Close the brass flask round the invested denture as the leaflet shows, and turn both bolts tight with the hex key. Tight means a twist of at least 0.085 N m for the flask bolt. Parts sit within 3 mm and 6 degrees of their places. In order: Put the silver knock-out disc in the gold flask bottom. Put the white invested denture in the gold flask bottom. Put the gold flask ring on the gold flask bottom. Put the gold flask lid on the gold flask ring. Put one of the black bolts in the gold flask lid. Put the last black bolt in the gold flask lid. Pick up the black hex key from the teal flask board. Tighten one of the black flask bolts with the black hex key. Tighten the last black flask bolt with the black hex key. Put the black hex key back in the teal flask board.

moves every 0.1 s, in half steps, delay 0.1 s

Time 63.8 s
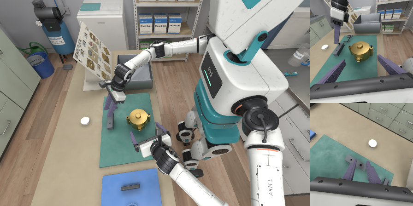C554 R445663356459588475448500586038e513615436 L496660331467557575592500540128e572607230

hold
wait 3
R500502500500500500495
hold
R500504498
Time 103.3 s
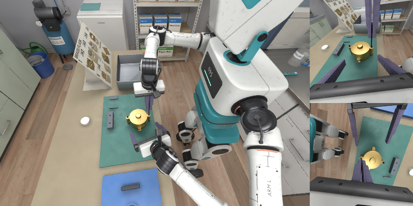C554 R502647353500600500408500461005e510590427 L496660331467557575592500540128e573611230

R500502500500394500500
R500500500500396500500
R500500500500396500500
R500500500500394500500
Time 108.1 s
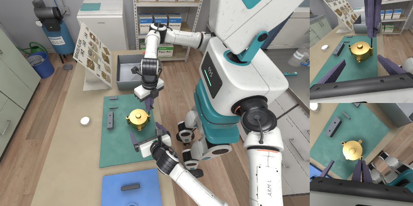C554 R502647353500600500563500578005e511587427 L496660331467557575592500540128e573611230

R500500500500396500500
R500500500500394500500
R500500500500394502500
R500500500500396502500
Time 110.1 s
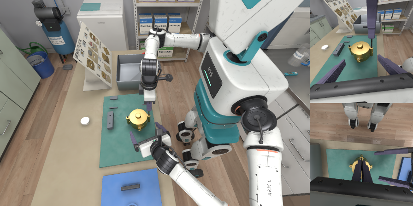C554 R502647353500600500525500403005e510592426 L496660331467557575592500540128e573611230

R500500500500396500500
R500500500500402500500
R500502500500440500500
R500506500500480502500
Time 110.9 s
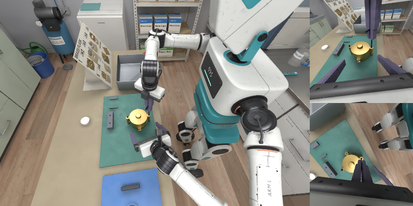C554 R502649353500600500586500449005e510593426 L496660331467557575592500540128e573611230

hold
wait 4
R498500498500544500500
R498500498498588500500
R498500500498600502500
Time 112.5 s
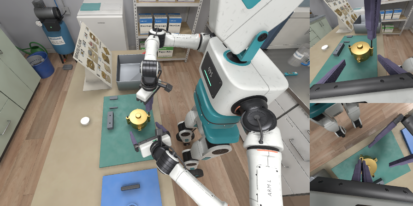C554 R502649353500600500430500428005e510592426 L496660331467557575592500540128e573611230

R500500498498602500500
R500500498498602500500
R500500498498602500500
R500500498498602500500
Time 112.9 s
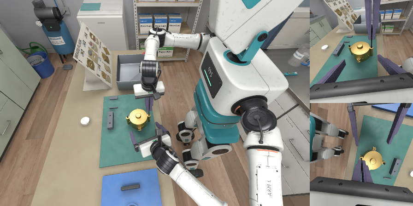C554 R502649353500600501400500499005e510592427 L496660331467557575592500540128e573611230

R500500498498602500500
R500500498500602500500
R500500498500602500500
R500500498498602502500
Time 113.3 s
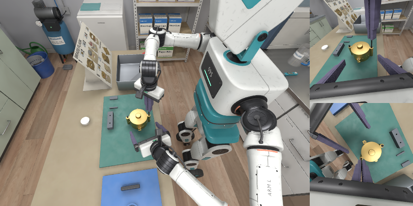C554 R502649353501600501436500577005e510591427 L496660331467557575592500540128e573611230

R500500498498602502500
R500500498498602500500
R498500498500602500500
R498500498500602500500
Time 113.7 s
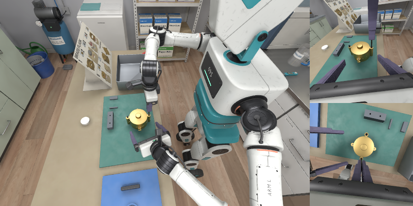C554 R502649353500600500500500600005e510590427 L496660331467557575592500540128e573611230

R500500498498598500500
R500500498498576502500
R500500498500556500500
R498500498500548500500
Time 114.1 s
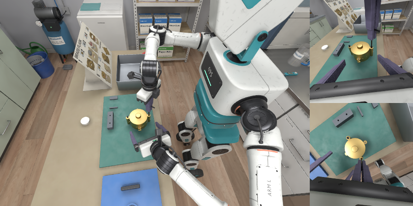C554 R502649353500600500560500580005e510589427 L496660331467557575592500540128e573611230

R500500498498542500500
R500500498498526500500
hold
hold
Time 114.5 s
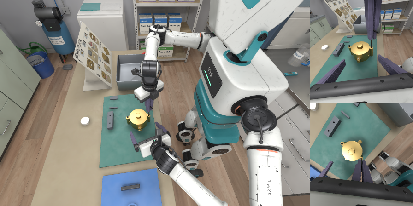C554 R502649353500600500578500563005e510589427 L496660331467557575592500540128e573611230

R500500498500486500500
R500498498500472500500
R500492500498478500500
R500486500498486500500
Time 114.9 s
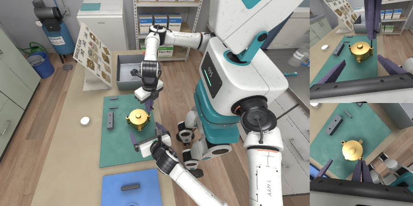C554 R502648353500600500569500572005e510589427 L496660331467557575592500540128e573611230

R500488500500458500500
R500496500500422500500
R500498500500406500500
R500498500500404500500
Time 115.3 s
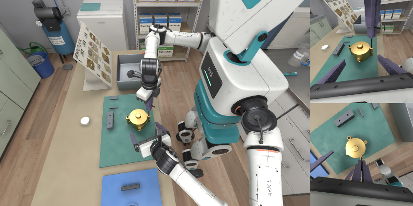C554 R502647353500600500534500594005e510589427 L496660331467557575592500540128e573611230

R500498500500404500500
R500498500500404502500
R500498500500404502500
R500498500500404500500
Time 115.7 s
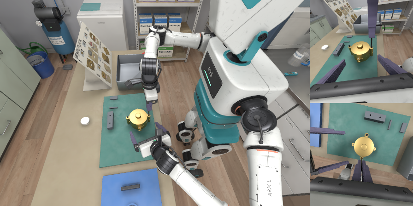C554 R502646353500600500462500592005e510589427 L496660331467557575592500540128e573611230

R500498500500404500500
R500498500500404500500
R500498500500402500500
R500498500500402500500
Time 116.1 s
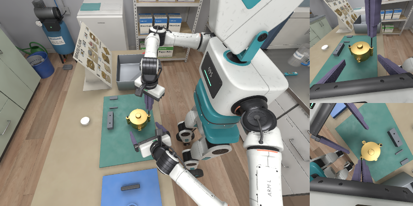C554 R502646353500600500409500542005e510590426 L496660331467557575592500540128e573611230

R500498500500404500500
R500498500500404500500
R500498500500404500500
R500498500500404500500
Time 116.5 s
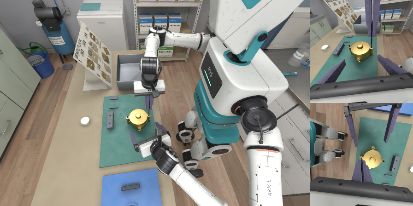C554 R502645353500600500405500469005e510591426 L496660331467557575592500540128e573611230

R500498500502404500500
R500496500502410500500
R496482500500444500500e502480502
R490470499500478500500e504464502
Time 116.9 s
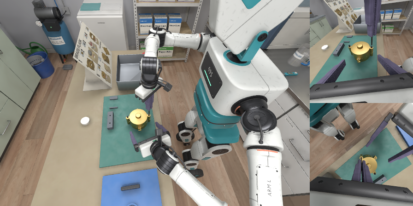C554 R502644352500600500446500416005e510589426 L496660331467557575592500540128e573611230

R466476496500482500500e503474490
R442492490500474500500
R431500490500472500500
R429500489500470502500
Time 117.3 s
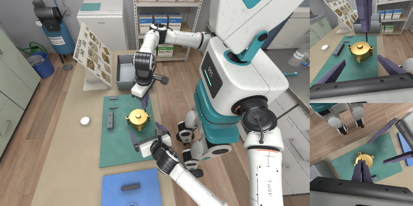C554 R493640351501600500461501408005e511586422 L496660331467557575592500540128e573611230

R428500491500468502500
R430502492500470502500
R440506492500476502500
R456512493500482502500
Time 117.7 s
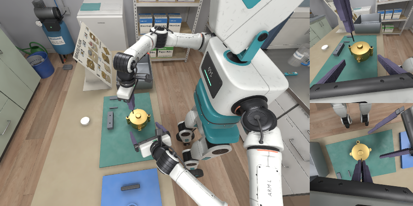C554 R478641349501600501483501401005e512586413 L496660331467557575592500540128e573611230

R476516496500490504500
R492516497
hold
R500502500
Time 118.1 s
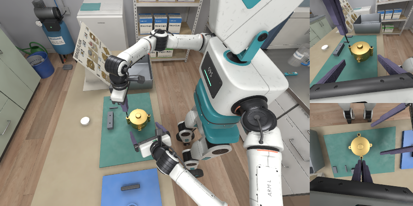C554 R473644348499600501489501401005e512587412 L496660331467557575592500540128e573611230

R500500500498500498500
hold
R500500500500498500500
hold
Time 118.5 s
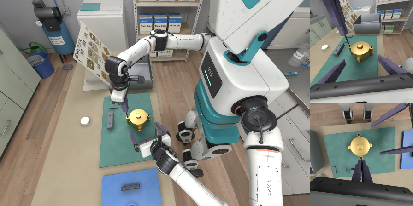C554 R473644348500600500490500401005e512587412 L496660331467557575592500540128e573611230

hold
R500508500
R500514502500494500500
R500512502500458500500
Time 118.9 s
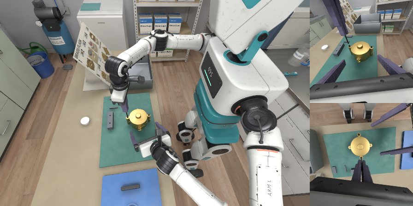C554 R473645349500600500492500400005e511588412 L496660331467557575592500540128e573611230

R500506500500418500500
R500504500500402500500
R500504500500408500500
R500504500500444500500
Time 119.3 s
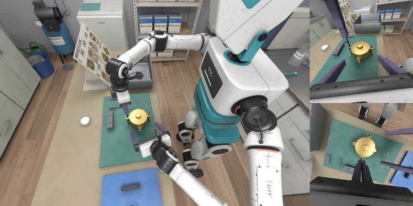C554 R473647349500600500549500413005e511589413 L496660331467557575592500540128e573611230

R500504500500480500500
R500506500
R500506500
hold
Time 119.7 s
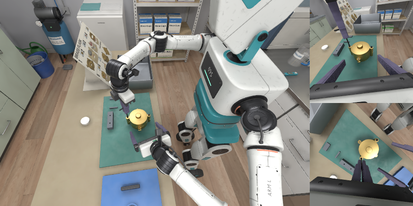C554 R473648348500600500563500422005e511589413 L496660331467557575592500540128e573611230

hold
hold
R500500500500546500500
R500500500500592500500
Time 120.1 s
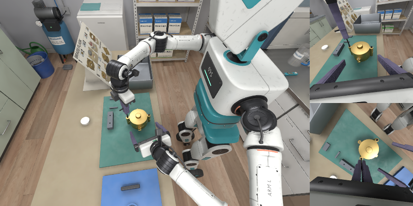C554 R473648348500600500542500409005e511589413 L496660331467557575592500540128e573611230

R500500500500604500500
R500500500500604500500
R500500500500604500500
R500500500500606500500
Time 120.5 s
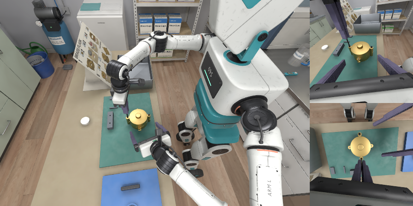C554 R473648349500600500464500407005e511589413 L496660331467557575592500540128e573611230

R500500500498606500500
R500500502498604500500
R500500500498604500500
R500500500500606500500
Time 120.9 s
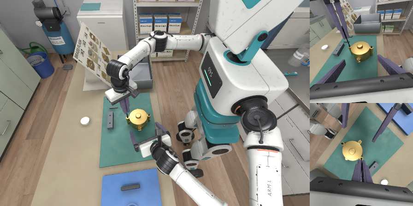C554 R473648349500600500407500462005e511589413 L496660331467557575592500540128e573611230

R500500500500606500500
R500500500500606500500
R500500500500606500500
R500500500500606500500
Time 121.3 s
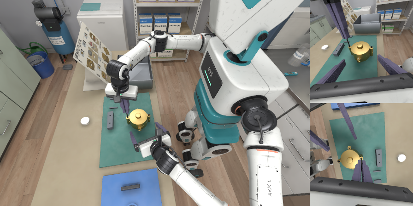C554 R473648349500600500405500533005e511589413 L496660331467557575592500540128e573611230

R500500500500606500500
R500500500500606500500
R500500500500604500500
R500500500500604500500
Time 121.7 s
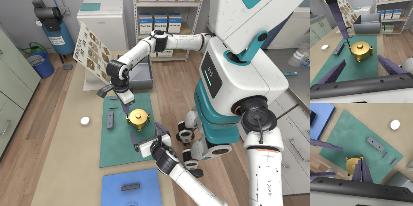C554 R473648349500600500459500591005e511588413 L496660331467557575592500540128e573611230

R500500498500606500500
R500500498500606500500
R500500498500606500500
R500500500500606500500
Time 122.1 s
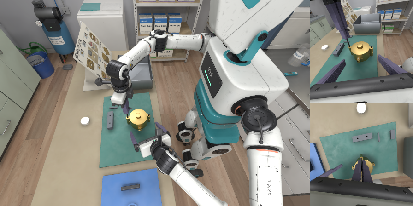C554 R473648349500600500538500592005e511588413 L496660331467557575592500540128e573611230

R500500500500606500500
R500500500500606500500e498506496
R500500500500604500500
R500500500500598500500
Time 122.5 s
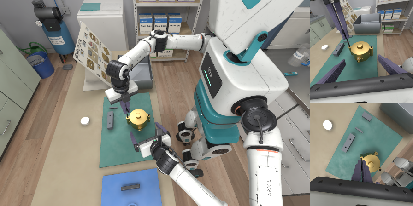C554 R473648348500600500593500536005e511589413 L496660331467557575592500540128e573611230

R500492500500560500500
R500486500500512498500
R500488500500458498500
R500496500500416500500
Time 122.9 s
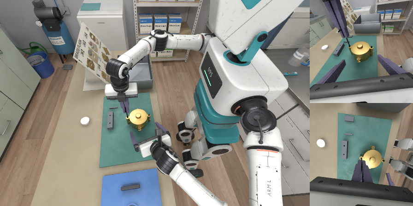C554 R473646348501600500597500524005e512587413 L496660331467557575592500540128e573611230

R500500500500398502500
R500500500500396502500
R500500500500396500500
R500500500500394500500
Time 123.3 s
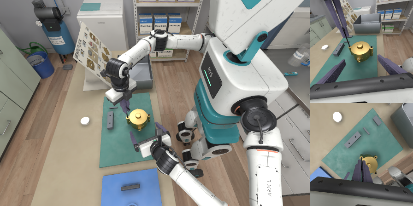C554 R473646348500600500551500586005e512588413 L496660331467557575592500540128e573611230

R500502500500394500500
R500502502500396500500
R500500502500396500500
R500500502500394502500
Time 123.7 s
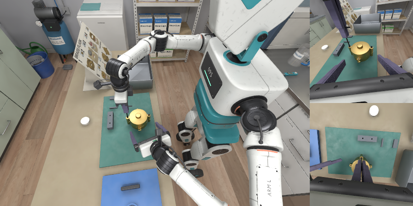C554 R473646349500600500472500596005e511588413 L496660331467557575592500540128e573611230

R500500500500394500500
R500500500500394500500
R500500500500394500500
R500500502500394500500
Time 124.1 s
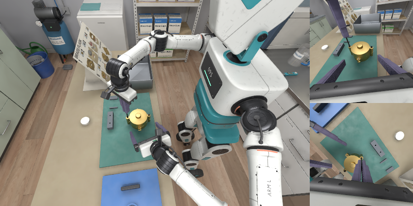C554 R473646349500600500411500545005e511588413 L496660331467557575592500540128e573611230

R500500500500396500500
R498500500500396500500
R498502500500394500500
R500502500500394500500
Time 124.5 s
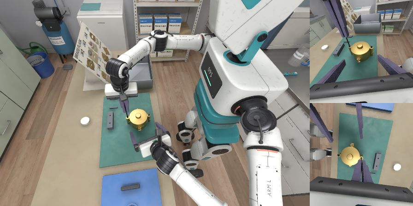C554 R473647349500600500406500466005e511588413 L496660331467557575592500540128e573611230

R500500500500394500500
R500500498500394500500
R500500498502394500500
R500500500502394500500
